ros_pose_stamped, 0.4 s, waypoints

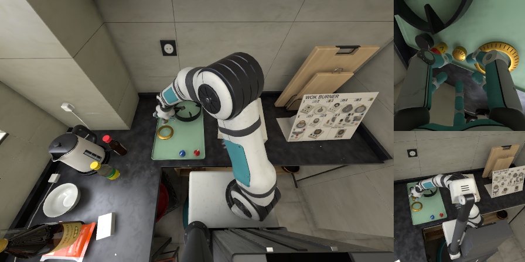R 535 385 98, 32 25 -91, -74 67 -7, 53, tips 0 -35 147, 32 -11 146, 20 28 146, -20 27 146, -32 -10 146. Base. Camera 11 188 759, 53 -1 -85, -1 -100 0
pose: {position: {x: 0.5352, y: 0.3851, z: 0.0980}, orientation: {x: -0.401, y: 0.892, z: 0.049, w: 0.201}}
gripper: {position: 0.0526}
thumb: {thumb_x: 0.0000, thumb_y: -0.0347, thumb_z: 0.1470}
index: {index_x: 0.0324, index_y: -0.0106, index_z: 0.1462}
middle: {middle_x: 0.0203, middle_y: 0.0277, middle_z: 0.1464}
ring: {ring_x: -0.0201, ring_y: 0.0272, ring_z: 0.1462}
little: {little_x: -0.0325, little_y: -0.0103, little_z: 0.1461}
base: {forward: 0.0000, left: 0.0000, turn_left: 0.000}

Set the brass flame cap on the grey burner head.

pose: {position: {x: 0.5382, y: 0.3873, z: 0.0939}, orientation: {x: -0.403, y: 0.897, z: 0.047, w: 0.176}}
gripper: {position: 0.0482}
thumb: {thumb_x: 0.0000, thumb_y: -0.0307, thumb_z: 0.1460}
index: {index_x: 0.0304, index_y: -0.0096, index_z: 0.1462}
middle: {middle_x: 0.0183, middle_y: 0.0257, middle_z: 0.1464}
ring: {ring_x: -0.0181, ring_y: 0.0252, ring_z: 0.1462}
little: {little_x: -0.0305, little_y: -0.0103, little_z: 0.1461}
